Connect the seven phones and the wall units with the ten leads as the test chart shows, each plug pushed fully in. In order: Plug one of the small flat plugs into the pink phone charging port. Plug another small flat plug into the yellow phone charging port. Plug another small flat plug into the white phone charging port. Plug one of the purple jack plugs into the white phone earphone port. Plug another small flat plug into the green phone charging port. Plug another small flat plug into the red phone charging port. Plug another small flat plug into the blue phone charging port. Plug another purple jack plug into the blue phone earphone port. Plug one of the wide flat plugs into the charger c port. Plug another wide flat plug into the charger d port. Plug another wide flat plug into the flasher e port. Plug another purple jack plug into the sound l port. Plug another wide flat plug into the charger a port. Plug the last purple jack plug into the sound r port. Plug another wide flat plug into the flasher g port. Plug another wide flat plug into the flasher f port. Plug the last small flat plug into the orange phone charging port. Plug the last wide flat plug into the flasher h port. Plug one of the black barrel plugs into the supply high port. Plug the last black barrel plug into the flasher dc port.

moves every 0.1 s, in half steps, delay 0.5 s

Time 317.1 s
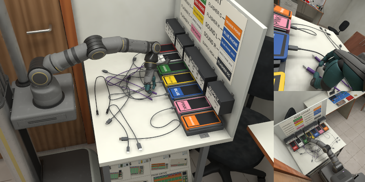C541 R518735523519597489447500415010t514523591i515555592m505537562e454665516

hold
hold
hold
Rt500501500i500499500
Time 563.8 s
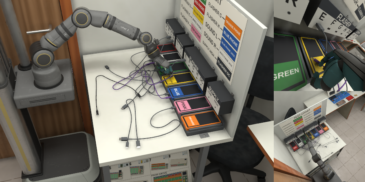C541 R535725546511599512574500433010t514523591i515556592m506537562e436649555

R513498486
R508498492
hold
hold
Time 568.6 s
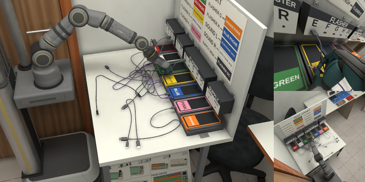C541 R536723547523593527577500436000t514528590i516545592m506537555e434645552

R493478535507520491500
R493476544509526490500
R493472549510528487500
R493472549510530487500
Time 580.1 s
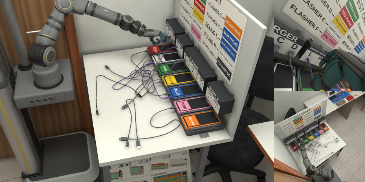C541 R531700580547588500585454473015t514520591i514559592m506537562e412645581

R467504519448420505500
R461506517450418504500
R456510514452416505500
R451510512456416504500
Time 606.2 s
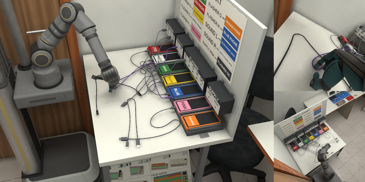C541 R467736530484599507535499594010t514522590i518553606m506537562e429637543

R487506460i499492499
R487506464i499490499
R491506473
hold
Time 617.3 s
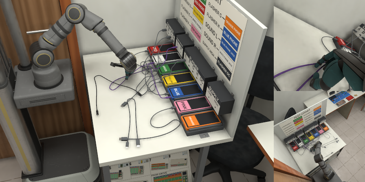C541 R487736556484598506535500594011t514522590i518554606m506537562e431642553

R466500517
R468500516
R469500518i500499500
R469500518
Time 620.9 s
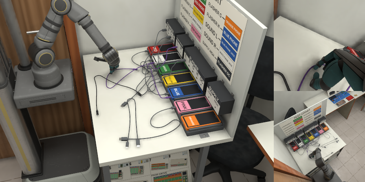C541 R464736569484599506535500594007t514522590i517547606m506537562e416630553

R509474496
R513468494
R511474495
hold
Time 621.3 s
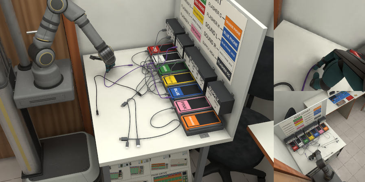C541 R459736572484599506535500594007t514522590i517547606m506537562e413629553

hold
hold
hold
hold
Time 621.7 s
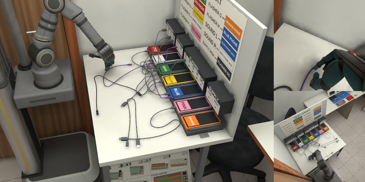C541 R460731572484599506535500594007t514522590i517547606m506537562e410627551

hold
hold
hold
hold
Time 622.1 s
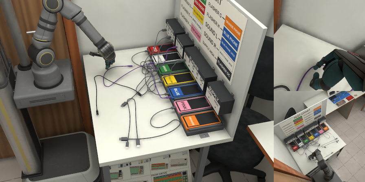C541 R460730572484599506535500594007t514522590i517547606m506537562e409627551

hold
hold
hold
hold
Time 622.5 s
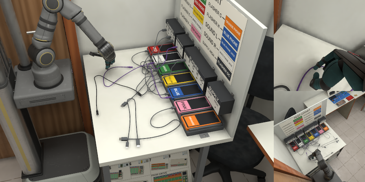C541 R460730572484599506535500594007t514522590i517547606m506537562e409627551

hold
hold
hold
R507470506504502498500t500501501i499516502
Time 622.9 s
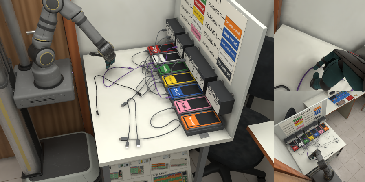C541 R460730572484599506535500594007t514522590i517547606m506537562e409627551

R516444517511506495500i496530497
R537430541526516489500t500501500i495523488
R557436562539526483500i496510485
R571450574548532479500i499498488
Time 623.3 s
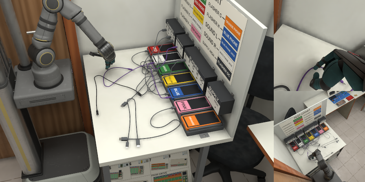C541 R460730572484599506535500594007t514522590i517547606m506537562e409627551

R577462573553536475500i500492494
R578472565553540475500i501490498e533520531
R578480556552542473500i501490499
R575484544550544474500t500499500i500500499
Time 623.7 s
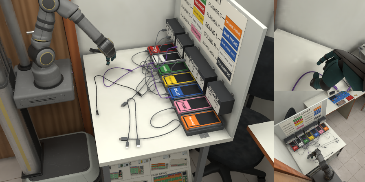C541 R463723575487598513538493592017t514523591i514569604m506537562e406625548

R575488533548546475500t500503499i500499499m500500499
R572490521547548478500t500500501i500496500m499500500
R571494513547550478500t500498500i501497500
R566496502546552480500t500502499i501494499m500500498
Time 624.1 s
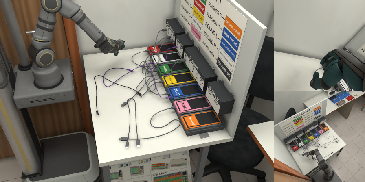C541 R476715589505591541553463576015t514523590i513563592m506537562e409626550

R560498494542554482500t500499499i500500501m500500501
R556498483542556486500t500503499i500497499m501500500
R551500476541556489500t500499501i500500501m500500501
R547500467540558492500t500502500i500497499
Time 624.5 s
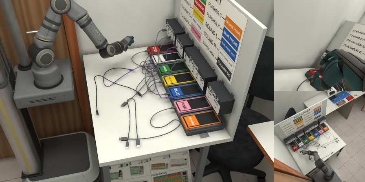C541 R490712596530574561562437546011t514524590i514559591m505537562e416632556

R540502461537558495500t500499501i500501501m500500501
R531502456537560499500
R523502453537560504500
R516502452534562509500
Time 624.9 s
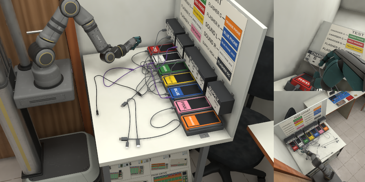C541 R502710596559550563563422503009t514524590i515555591m505536562e424640563

R511504450533562512500
R503504451531560517500
R493504453532558519500
R484504457532558523500
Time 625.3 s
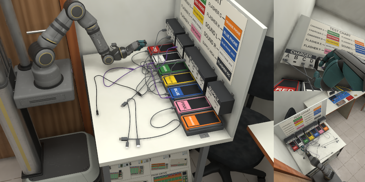C541 R509710590578537551556423470009t514524590i515555592m505536562e427644565

R475504463532556528500
R469504468531554532500
R461504475530552535500
R454506483529550538500
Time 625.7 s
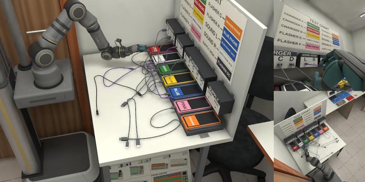C541 R512710581590533528543436437010t514524591i515556592m505536563e427644565

R447508492531548541500
R439510500530546544500
R433512507531544546500
R426518516531542548500
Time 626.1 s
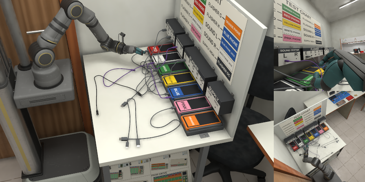C541 R508711573590544505526456414010t514524591i515556592m505536563e424640563

R425526523531540548500
R430550530531534546500
R439572531526528541500
R459584520516518528500
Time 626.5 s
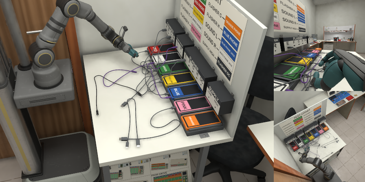C541 R499713571577563490507477403010t514524591i515556592m505536563e421636560

R480578509
R494554501
hold
hold
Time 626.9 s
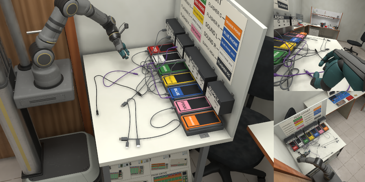C541 R485718575554583489487495401010t514524591i515556592m505536563e421635559

hold
hold
hold
hold
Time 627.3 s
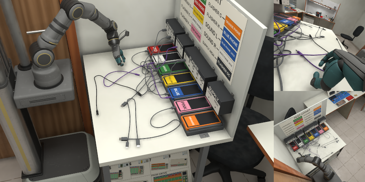C541 R480732578543590491480500402010t514524591i515556592m505536563e426640561

hold
hold
hold
hold
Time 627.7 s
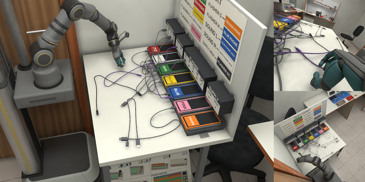C541 R480733578543590491480500402010t514524591i515556592m505536563e426641561

hold
hold
hold
hold
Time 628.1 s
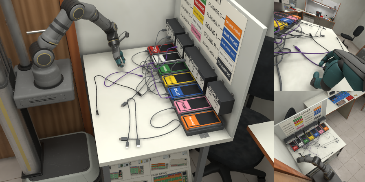C541 R480733577543590491480500402010t514524591i515556592m505536563e426641561

hold
hold
hold
hold
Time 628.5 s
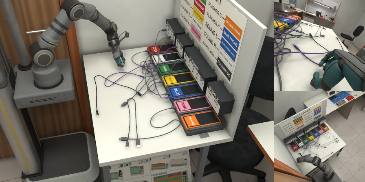C541 R480733577543590491480500402010t514524591i515556592m505536563e426641561

hold
hold
hold
hold
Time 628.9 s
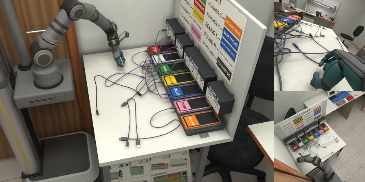C541 R480733577543590491480500402010t514524591i515556592m505536563e426641561

hold
hold
hold
hold
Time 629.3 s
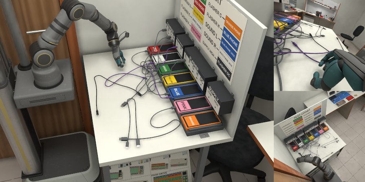C541 R480733577543590491480500402010t514524591i515556592m505536563e426641561

hold
hold
hold
hold
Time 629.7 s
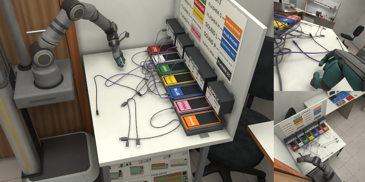C541 R480733577543590491480500402010t514524591i515556592m505536563e426641561

hold
hold
hold
hold
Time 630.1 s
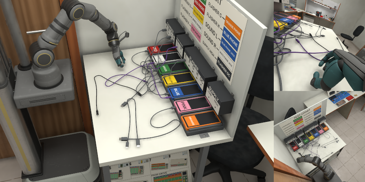C541 R480733577543590491480500402010t514524591i515556592m505536563e426641561

hold
hold
hold
hold
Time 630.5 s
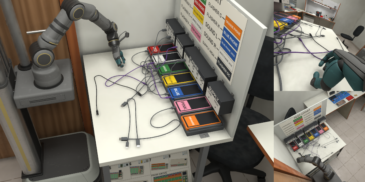C541 R480733577543590491480500402010t514524591i515556592m505536563e426641561

hold
hold
hold
hold
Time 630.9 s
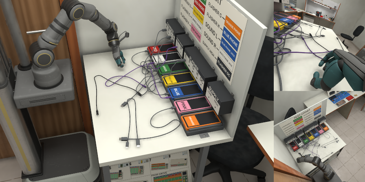C541 R480733577543590491480500402010t514524591i515556592m505536563e426641561

hold
hold
hold
hold
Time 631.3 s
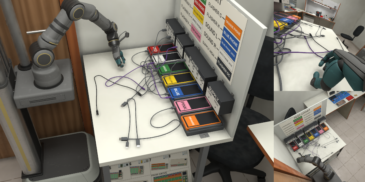C541 R480733577543590491480500402010t514524591i515556592m505536563e426641561

hold
hold
hold
hold
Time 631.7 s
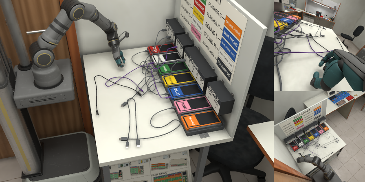C541 R480733577543590491480500402010t514524591i515556592m505536563e426641561

hold
hold
hold
hold
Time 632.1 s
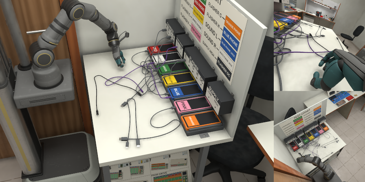C541 R480733577543590491480500402010t514524591i515556592m505536563e426641561

hold
hold
R491494484505508511500
R482488469510518524500
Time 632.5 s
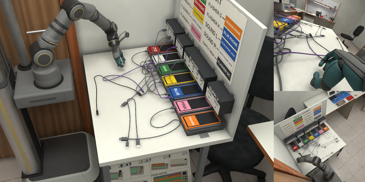C541 R480733577543590491480500402010t514524591i515556592m505536563e426641561

R476482458512524534500
R472480455513524536500
R472482455513524536500
R471482454513526536500
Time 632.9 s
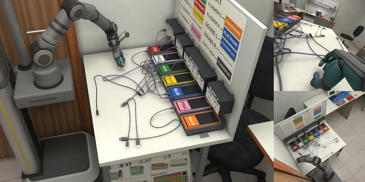C541 R480733577543590491480500402010t514524591i515556592m505536563e426641561

R472482455513526536500
R474484459512524534500
R483488470508516525500
hold
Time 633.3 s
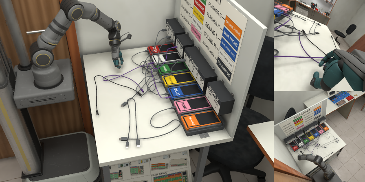C541 R475730572527596493469502405010t514524591i515556592m505536563e426638556

R498498494
hold
hold
Ri502496501
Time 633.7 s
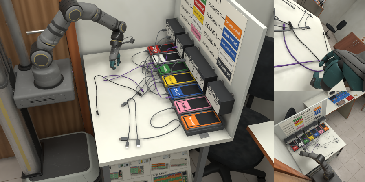C541 R469727564506600498454501411010t514524591i515556592m505536563e426636549

hold
Ri502496501
Ri501496501
Ri501496501
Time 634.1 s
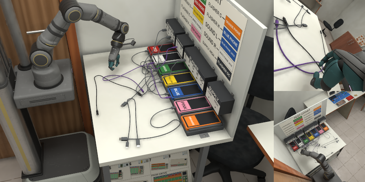C541 R468727563500600500451500413010t514524591i515556592m505536563e427636548

Ri501496501
Ri500496501
Ri500496501
Ri500496501
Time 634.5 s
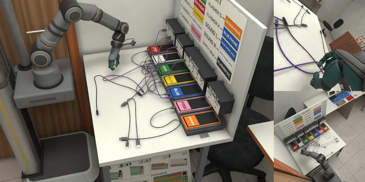C541 R468727563500600500451500413008t514523591i517552593m505536563e427636548

Ri500496500
Ri500496500
Ri500496500
Ri500496500
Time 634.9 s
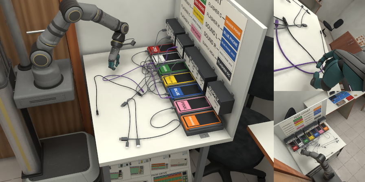C541 R468727563500600500451500413006t514524591i518547594m505536563e427636548

R501502497
R498514490i499499501
R495528483
R495534483i500501502
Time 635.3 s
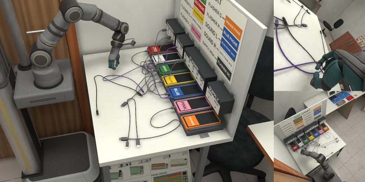C541 R468727563500600500451500413003t514524591i518542595m505536563e427636548

R498532490i500501502
R500524496i500502502
R500518500i500502502
R500510500i500502502
